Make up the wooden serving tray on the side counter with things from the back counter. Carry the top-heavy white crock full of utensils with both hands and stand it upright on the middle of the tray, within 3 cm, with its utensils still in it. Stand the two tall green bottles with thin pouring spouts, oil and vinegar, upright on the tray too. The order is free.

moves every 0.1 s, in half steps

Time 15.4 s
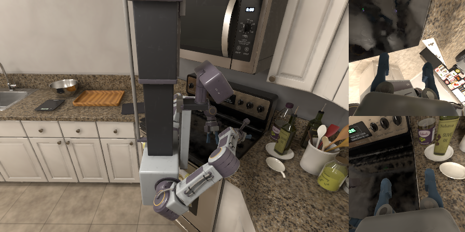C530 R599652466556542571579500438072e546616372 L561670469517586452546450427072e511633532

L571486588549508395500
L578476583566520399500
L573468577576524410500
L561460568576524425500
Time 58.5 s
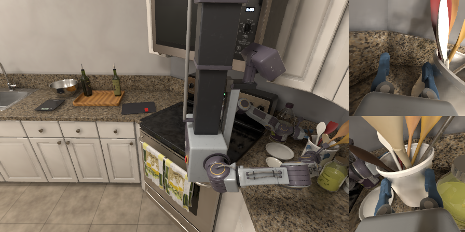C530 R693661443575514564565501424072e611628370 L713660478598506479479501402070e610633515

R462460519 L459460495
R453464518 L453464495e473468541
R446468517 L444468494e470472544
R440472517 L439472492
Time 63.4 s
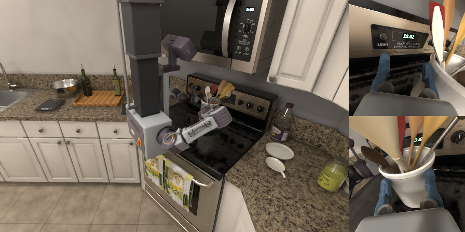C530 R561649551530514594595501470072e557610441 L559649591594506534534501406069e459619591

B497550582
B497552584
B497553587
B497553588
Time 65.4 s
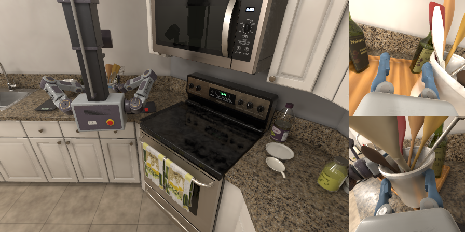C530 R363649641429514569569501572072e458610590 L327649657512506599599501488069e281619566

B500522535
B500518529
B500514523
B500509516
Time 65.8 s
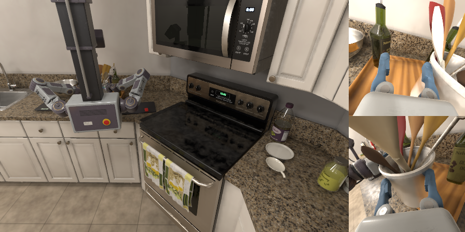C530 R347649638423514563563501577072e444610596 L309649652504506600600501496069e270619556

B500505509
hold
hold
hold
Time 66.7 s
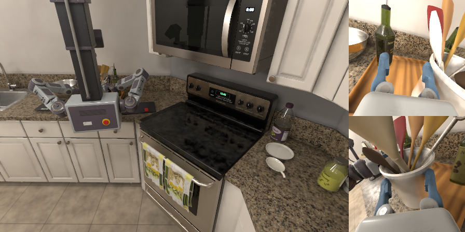C530 R345650639423515563563502577072e441611597 L307650652502506600600502498071e268619555

R474498549 L476496548
R468496556 L473496556
R467498558 L473496558
R467500558 L474500560
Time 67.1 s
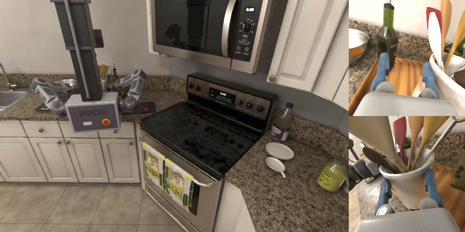C530 R341650647423515562563502578072e436613599 L303650660502506600600503498071e270620559

R467504558 L474504560
R469510557 L475510557
R469516553 L476514554
R472520548 L479520549
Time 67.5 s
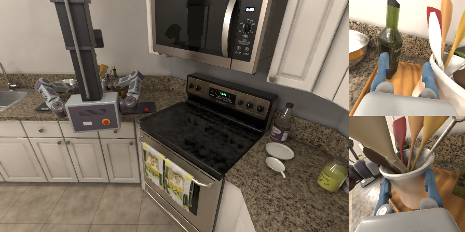C530 R336653656423515562563502578072e430617602 L298653669502506600600503498071e273622564

R476524542 L481522544
R479526534 L485524534
R484526524 L491524525
R489522515 L495522515
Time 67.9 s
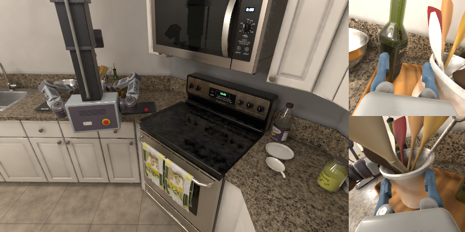C530 R333658662423515562563502578072e425622604 L295657675502506600600503498071e276626568

R493520509 L499518509
R495516504 L502516506
R497516503 L503516503
R498516501 L501516504
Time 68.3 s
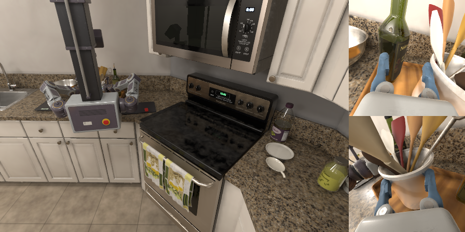C530 R333660663423514562563501578072e424624605 L294660676502506600600502497072e276628569

R499518503 L501516502
hold
hold
hold
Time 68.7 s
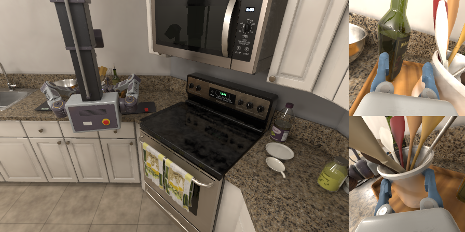C530 R333662662423514562562501578072e424625605 L295662676503506600600501497072e276629570

hold
hold
R502504499 L492498501
R509502494 L485498500
R521502487e523496499 L475496491500502500500
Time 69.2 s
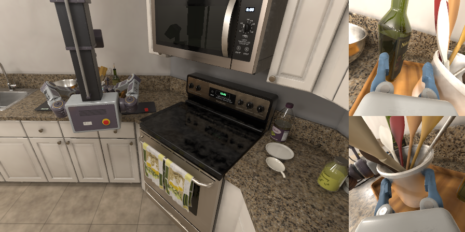C530 R333663662423514562563501578072e424625605 L294662676503506600600501497072e276630570

R531498479e535490497 L470492479500504500500
R541496467e545486495 L475484463500508500500e463492461
R547494460 L483474451502510499500
R553490454 L491462450501510497500
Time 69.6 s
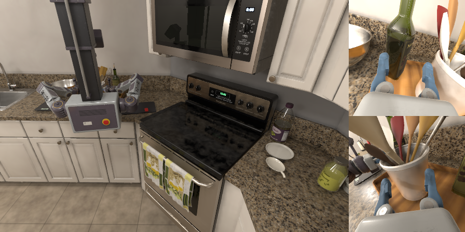C530 R339662658423514562563501578072e430623604 L290660671506506600600501494072e271628565

R555490448 L500454461501510497500
R548488453 L509448479
R541490462 L515448494
R525494475 L521456498
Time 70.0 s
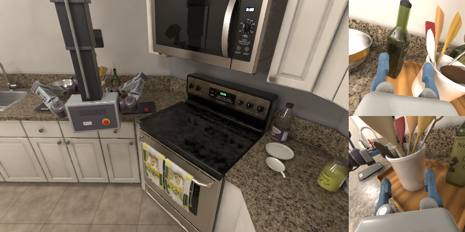C530 R347660651423514562563501578072e439619602 L290653667510505599599500490072e268624559

L523470498
L524484495
R502500499 L522492491
L523496489
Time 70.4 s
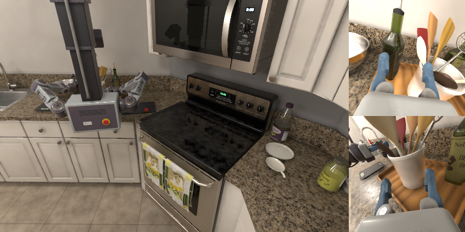C530 R348660649423514562563501578072e441618601 L294649666510505599599500490072e269622558

L523498487
L521500487
L519500488
L514500492
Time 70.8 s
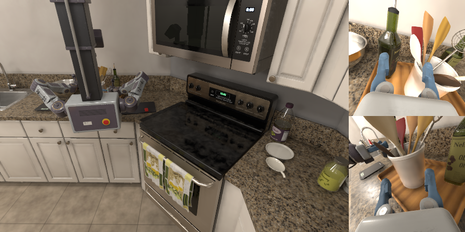C530 R348660649423514562563501578072e441618601 L297649664510505599599500490072e269621558

L509500494
L497500497
L483498496498498501500
L467496483492494501500
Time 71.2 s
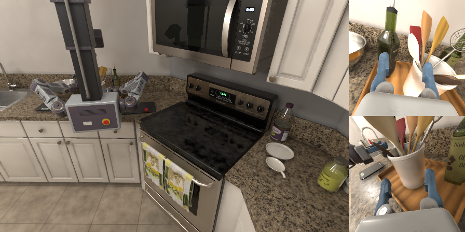C530 R349660649423514562563501578072e441618601 L298649663510505599599500490072e269620557

L456494466486490501500
L455492451481488501500
R499500498 L457494446481488501500
L471494460486490501500
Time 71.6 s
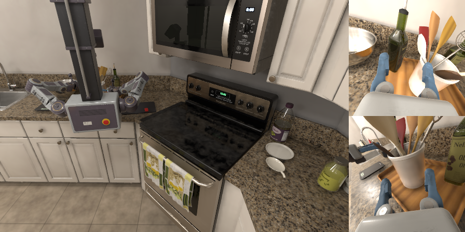C530 R348660649423514562563501578072e441618601 L291647657505514599600500495072e266618550

hold
hold
hold
hold
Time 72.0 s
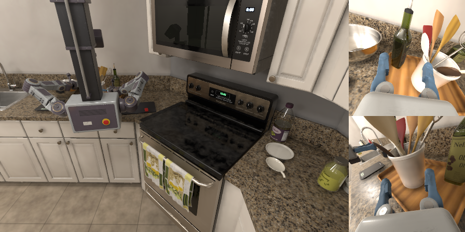C530 R348660649423514562563501578072e441618601 L289647654502517598600501498072e265616547

hold
hold
hold
hold
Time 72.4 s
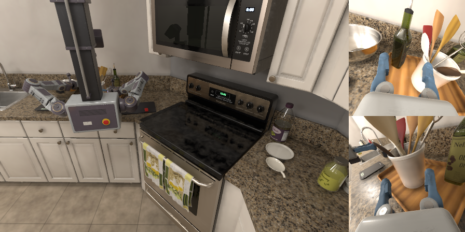C530 R348660649423514562563501578072e441618601 L289647654502517598600501498072e265616547

hold
hold
hold
hold
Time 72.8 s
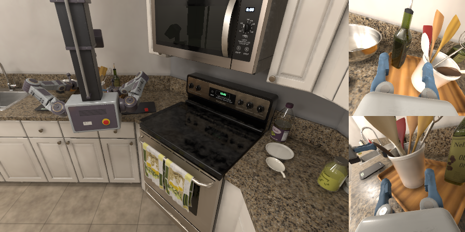C530 R348660649423514562563501578072e441618601 L289647654502517598600501498072e265616547

done
